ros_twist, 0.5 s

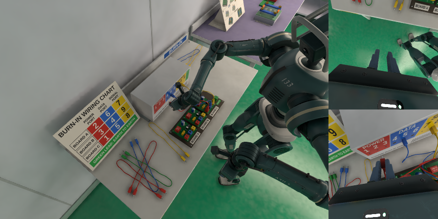R 585 -38 182, 42 -42 -80, -71 -70 -1, 13. L 382 375 290, 7 -5 -100, -64 -77 -1, 22. Base. Camera 626 606 1055, 0 -57 -82, -100 -2 1

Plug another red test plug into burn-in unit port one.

right_twist: {linear: {x: 0.103, y: 0.022, z: -0.128}, angular: {x: -0.05, y: -0.05, z: 0.27}}
right_gripper: {position: 0.000}
left_twist: {linear: {x: 0.000, y: 0.000, z: 0.000}, angular: {x: 0.00, y: 0.00, z: 0.00}}
left_gripper: {position: 0.022}
cmd_vel: {linear: {x: 0.000, y: 0.000}, angular: {z: 0.000}}
